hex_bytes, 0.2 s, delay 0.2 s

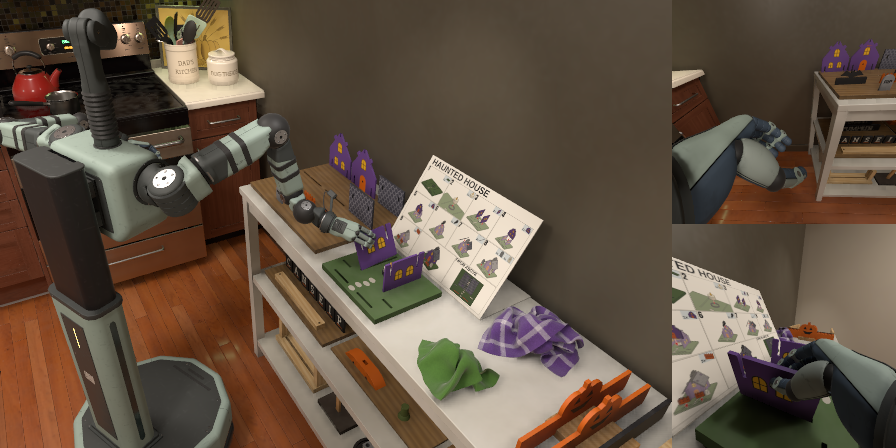R 122 851 1252, 78 60 20, 48 -35 -80, 1, tips 13 36 104, 19 49 105, 3 50 104, -10 55 102. L -635 864 1716, 57 72 -40, -57 0 -82, 33, tips 13 -16 104, 18 -62 105, 3 -63 105, -10 -63 102. Base. Camera 943, 2 54 84, 100 -3 0

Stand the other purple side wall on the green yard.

7F184C8028777FA890FFF80080080080080080080080080080080080080080080080080080094D800800800800800800800800800800800800800800800
